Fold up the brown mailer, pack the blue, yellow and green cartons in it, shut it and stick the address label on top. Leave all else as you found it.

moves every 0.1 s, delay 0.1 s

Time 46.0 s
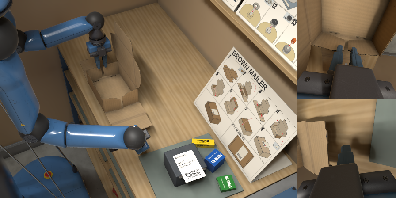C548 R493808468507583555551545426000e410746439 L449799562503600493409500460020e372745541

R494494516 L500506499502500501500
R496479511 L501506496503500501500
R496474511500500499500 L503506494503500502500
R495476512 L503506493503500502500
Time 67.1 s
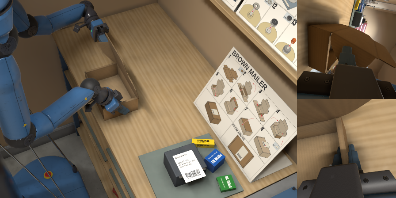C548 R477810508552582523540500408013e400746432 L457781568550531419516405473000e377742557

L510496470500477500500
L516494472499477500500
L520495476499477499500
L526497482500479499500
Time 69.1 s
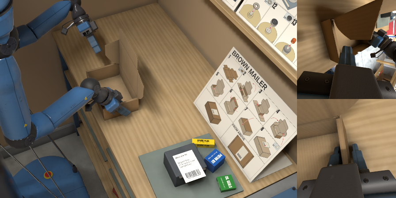C548 R478809508552582522538500408028e400746432 L447779563546568443495438422000e363746541

R485469494498499505500
R483462494497499506500
R482462493497499506500
R482462493497499506500
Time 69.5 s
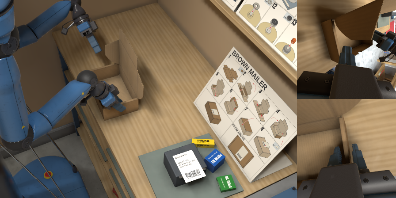C548 R472799506547586520539500408028e398746429 L447779563546568443495438422000e363746541

R485466495497500506500
R492481498 L500500500
hold
hold
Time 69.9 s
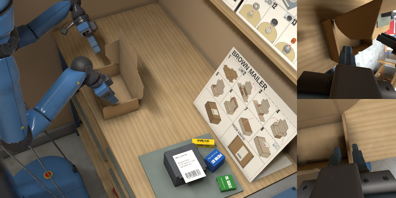C548 R466786504540590517539500408028e398746429 L447779563546568443495438422000e363746541

hold
hold
hold
R499498499
R498498499 L499500499
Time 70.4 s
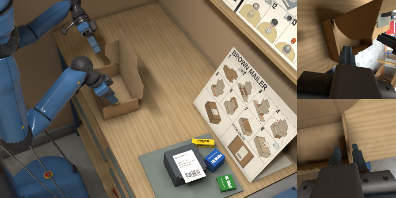C548 R466786504540590517539500408028e398746429 L447779563546568443495438422000e363746541

hold
L500500500
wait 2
B499499503
B496495513
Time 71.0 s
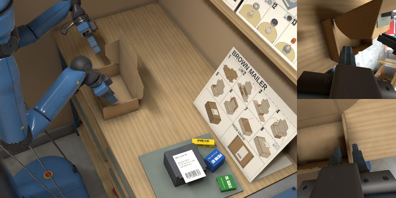C548 R466785503540590517539500408028e398745428 L447779563546568443495438422000e363746541

B493489527
B489484541
B486479553
B483475562
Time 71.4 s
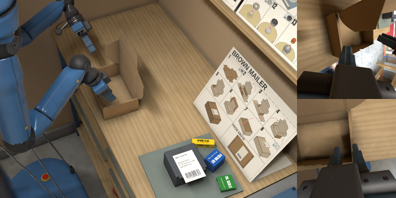C548 R463785507539590520546500411028e401745426 L440779565550568446501438422000e358746536

B482472568
B482472570
B482472570
R501500501 B483474565
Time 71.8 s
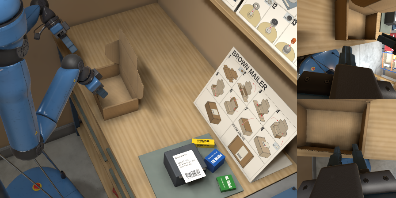C548 R454785511534590527563500422028e409745421 L420779563560568458516438423000e345746519

B486478556
B489483544
B492488531
B495494516
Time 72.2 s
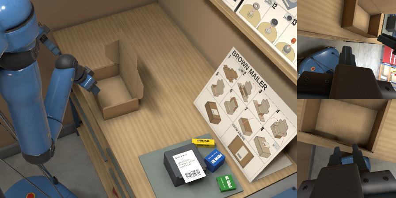C548 R445785515528590533576500435028e418745418 L402779560567568470530438428000e336746502

hold
hold
hold
hold
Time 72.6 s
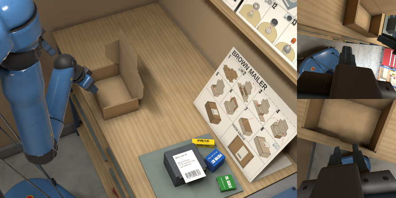C548 R444785516528590534577500436028e418745418 L400779560567568471531438428000e336746501

hold
R503498497500500500540
R519491488501502497540
R537484477502504495540
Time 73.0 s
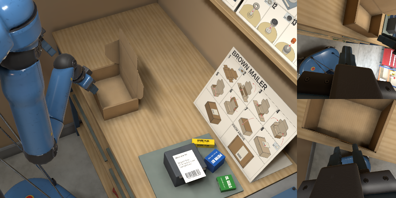C548 R445785515528590534577500436028e418745417 L401779559567568471531438428000e336746501

R544486469499506495540
R546492466495507496540
R546498465493508497535
R547501465491508498500
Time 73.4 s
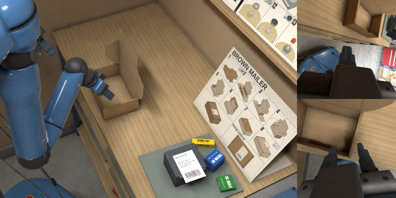C548 R463780503536589529572494431057e413745413 L400779560567568471531438428000e336746501

R547503466490508498500
R548503467490508498500
R548502467490508499500
R548500468491508499500
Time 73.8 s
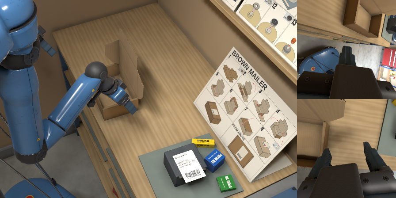C548 R483781488540591513563483424077e411745419 L401779560567568471531438428000e336746501

R547498469493508500500
R548497469495508501500
R548496469496508502500
R547496470498507502500
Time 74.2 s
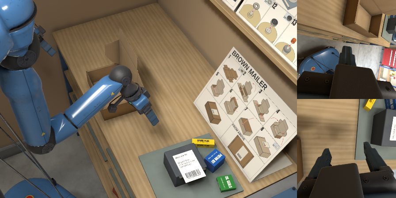C548 R506780472540592498553475419077e421746431 L401779560567568471531438428000e336746501

R546496470501507503500
R546497469503507504500
R546499469505507504500
R545501470507506504500
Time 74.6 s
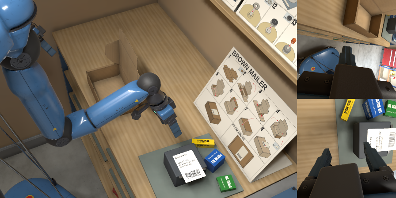C548 R524779461535594496547479414077e432745435 L401779560567568471531438428000e336746501

R544504470509506503500
R544507469509507503500
R542511469509507502500
R541515469508507500500
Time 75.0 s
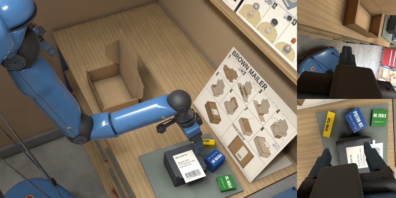C548 R546782445529596506538495408077e453740433 L401779560567568471531438428000e336746501

R539520468505508499500
R537523467503508498500
R535527467501508497500
R530528469500508497500
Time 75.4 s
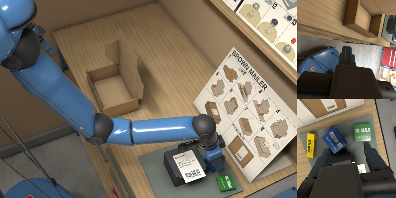C548 R561790433530595510528501404077e463735429 L401779560567568471531438428000e336746501

R518518481499505498500
hold
hold
hold
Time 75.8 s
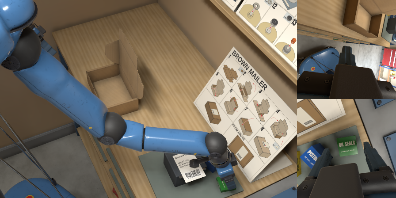C548 R569798424533594508521501402077e471731426 L401779559567568471531438428000e336746501

hold
R500500500
hold
R501501500
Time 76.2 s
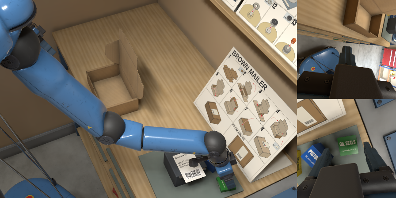C548 R569797424533594507521500402077e471731426 L400779560567568471531438428000e336746501

hold
hold
hold
R501511500499500505494
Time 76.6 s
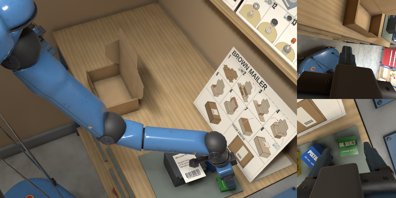C548 R569798424533594507521500402077e471731426 L401779560567568471531438428000e336746501

R503523499498501510500
R504525499498501509500
R503522499499501505500
R501516500
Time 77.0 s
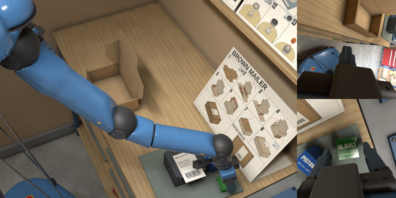C548 R570806424523597505520500402071e481723426 L400779560567568471531438428000e336746501

R500507500
R499501500
hold
R499500500500500500494
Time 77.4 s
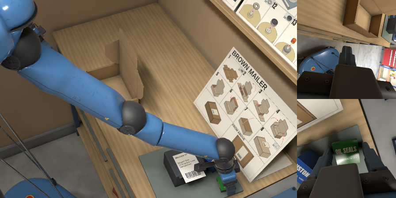C548 R571810424522597505520500402071e486718426 L401779560567568471531438428000e336746501

hold
hold
hold
R500499500500500500494
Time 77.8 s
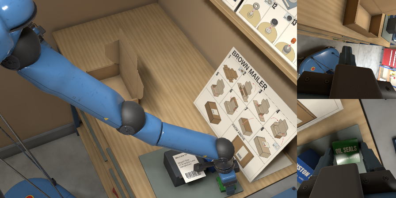C548 R571810424522597505520500402065e486718426 L401779560567568471531438428000e336746501

hold
R500499500500500500494
hold
R500500500500500500494
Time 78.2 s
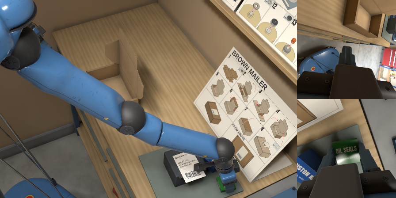C548 R571810424522597505520500402055e486718426 L401779560567568471531438428000e336746501

hold
hold
R500500500500500500504
hold
hold
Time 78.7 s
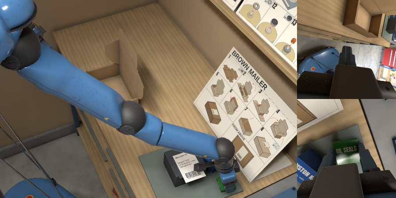C548 R571810424522597505520500402054e486718426 L401779560567568471531438428000e336746501

R500489500
R500476500
R498462501
R493454504500499500500
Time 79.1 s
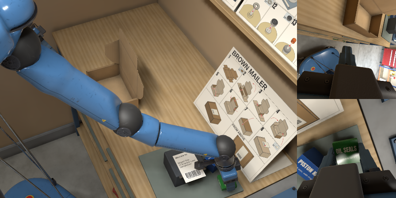C548 R571805424522597505520500402054e482722426 L401779560567568471531438428000e336746501

R481459513
R468471522500498500500
R460485528
R457495530500498501500
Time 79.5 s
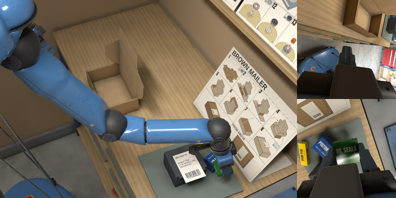C548 R563788429523597505521500402054e470732429 L401779559567568471531438428000e336746501

R456500531500498501500
R455500531500497501500
R455500531
R455500532501498500500
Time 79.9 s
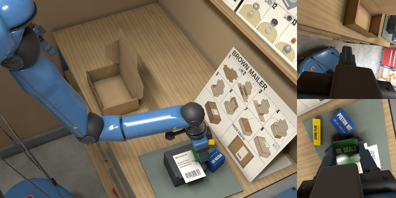C548 R544787443522597505525499403054e452740433 L401779560567568471531438428000e336746501

R455500532501498500500
R456500531500497501500
R456500531
R456500531500498500500
